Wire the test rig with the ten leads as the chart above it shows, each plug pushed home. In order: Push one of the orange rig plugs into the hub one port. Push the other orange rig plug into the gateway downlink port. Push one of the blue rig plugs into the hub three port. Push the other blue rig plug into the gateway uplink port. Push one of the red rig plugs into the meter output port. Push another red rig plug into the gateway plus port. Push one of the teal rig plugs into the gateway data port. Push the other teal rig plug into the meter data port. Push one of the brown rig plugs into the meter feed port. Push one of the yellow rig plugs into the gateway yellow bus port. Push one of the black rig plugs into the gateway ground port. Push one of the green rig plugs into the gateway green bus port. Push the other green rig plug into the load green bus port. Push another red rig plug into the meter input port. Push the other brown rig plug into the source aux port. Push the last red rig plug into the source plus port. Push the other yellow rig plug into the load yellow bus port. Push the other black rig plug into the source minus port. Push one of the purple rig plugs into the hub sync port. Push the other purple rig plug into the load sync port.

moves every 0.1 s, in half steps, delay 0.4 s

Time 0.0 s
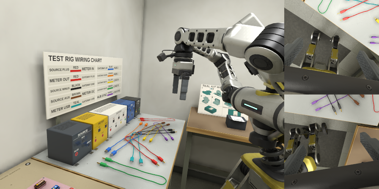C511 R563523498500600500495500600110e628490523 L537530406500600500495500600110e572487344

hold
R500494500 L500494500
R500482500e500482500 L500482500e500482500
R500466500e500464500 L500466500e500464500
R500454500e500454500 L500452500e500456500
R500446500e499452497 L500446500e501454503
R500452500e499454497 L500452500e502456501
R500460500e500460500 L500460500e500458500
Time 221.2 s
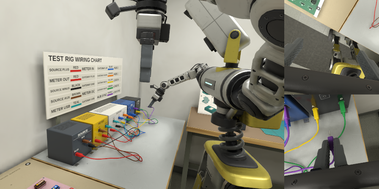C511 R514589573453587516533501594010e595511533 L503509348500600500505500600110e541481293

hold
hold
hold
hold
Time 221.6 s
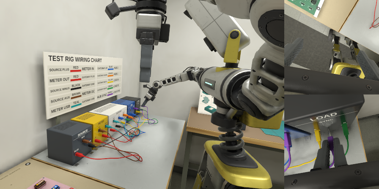C511 R505590577453587516533500594010e588514534 L503509348500600500505500600110e541481293

hold
hold
hold
hold
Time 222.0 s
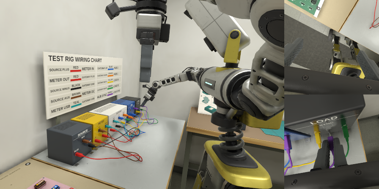C511 R504590577453586517533500594010e588515534 L503509348500600500505500600110e541481293

hold
hold
hold
hold
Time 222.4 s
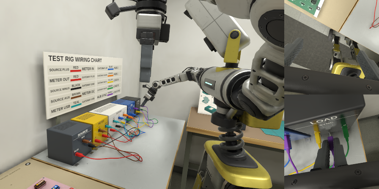C511 R504590577453586517533500594010e588515534 L503509348500600500505500600110e541481293

hold
R497500501499500497500
R493500501498500495500
R485500504498500495500
R480500506
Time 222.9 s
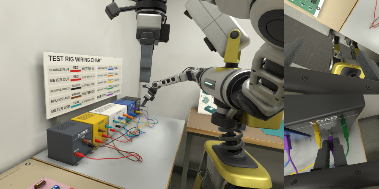C511 R504590577453586517533500594010e588515534 L503509348500600500505500600110e541481293

R477498507
R473498510
R469500510
R469500510
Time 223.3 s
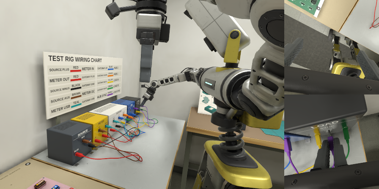C511 R502590578455588516533500594010e585516534 L503509348500600500505500600110e541481293

R468500512
R479500508
R492500503
R503500499
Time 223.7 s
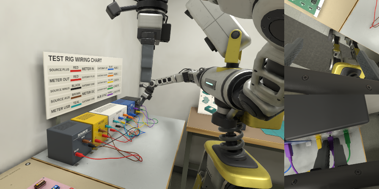C511 R499590579457589515533500595010e581518534 L504509348500600500506500600110e541481293

R505500498
hold
R503498499
hold
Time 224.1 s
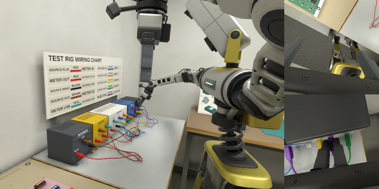C511 R498590579456589515533500595010e580519534 L504509348500600500505500600110e541481293

R503498499500500500510
R503498499500500500505
hold
hold
R503498499
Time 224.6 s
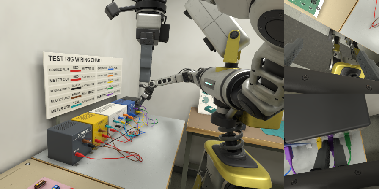C511 R498590579455588516533500594010e581518534 L503509348500600500505500600110e541481293

R508482497
R515464496
R529452489
R543446485
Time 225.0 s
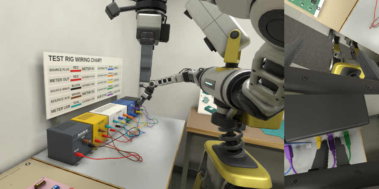C511 R499590579455588516533500594015e582518534 L503509348500600500505500600110e541481293

R556448480
R566454478
R568456477e575476482
R566458476e573476477
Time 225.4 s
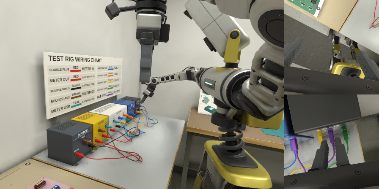C511 R504581577455588516533500594015e587515534 L503509348500600500505500600110e541481293

R558464479e561482478
R550470483e547484480
R535480487
R524486491
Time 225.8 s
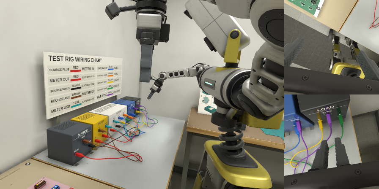C511 R518571572455588516533500594015e603508531 L503509348500600500505500600110e541481293

R511492496
hold
hold
hold
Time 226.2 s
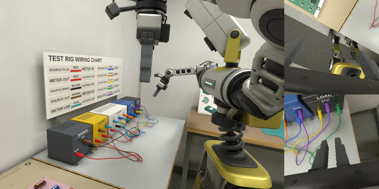C511 R527565569455588516533500594015e614504527 L503509348500600500505500600110e541481293

hold
hold
hold
hold
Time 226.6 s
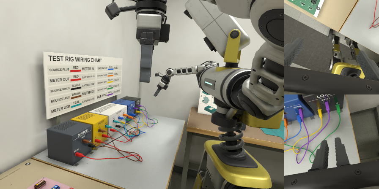C511 R528564568455588516533500594015e615503526 L503509348500600500505500600110e541481293

hold
hold
hold
hold
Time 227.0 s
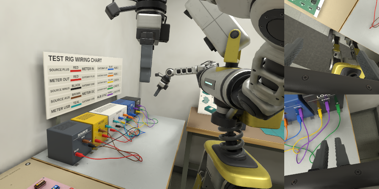C511 R528564569455588516533500594015e615503526 L503509348500600500505500600110e541481293

done
